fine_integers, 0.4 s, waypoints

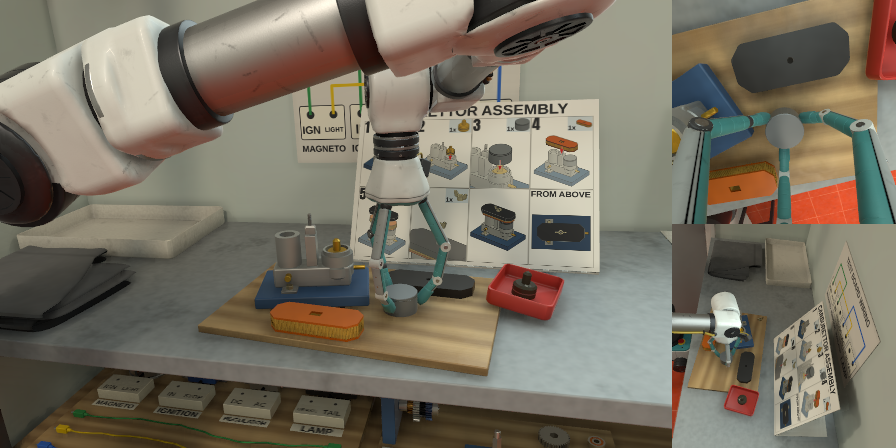R 376 -470 32, 0 0 -100, -78 -62 0, 43, tips 0 -27 198, 24 15 199, -25 15 199. Base. Camera -323 -539 370, 93 21 -31, 20 -98 -6
37620,-46952,3182,-28290,13617,-4,4269,0,-2661,19841,2370,1491,19937,-2454,1473,19939,0,0,0

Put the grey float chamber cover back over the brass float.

38326,-45662,7761,-28284,13614,-4,2764,0,-294,19089,-721,-434,18675,756,-429,18668,-2,-10,0
